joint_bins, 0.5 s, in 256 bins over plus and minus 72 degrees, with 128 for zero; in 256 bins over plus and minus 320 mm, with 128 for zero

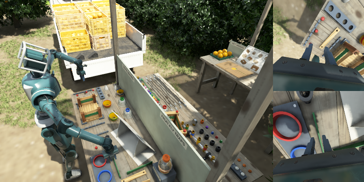R joints 81 73 -118 51 -63 54 -118, 411 -656 72, 13 0 -99, 99 -2 13, 26. L joints 114 71 -122 118 -88 78 -114, 387 328 215, 0 0 -100, 37 -93 0, 40. Torso joints 491. Base. Camera 268 -1409 1297, 33 72 -61, 91 -41 0

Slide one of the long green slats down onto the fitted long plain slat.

127 127 129 125 130 129 125 60 128 128 128 128 128 128 128 92 128 128 128 128
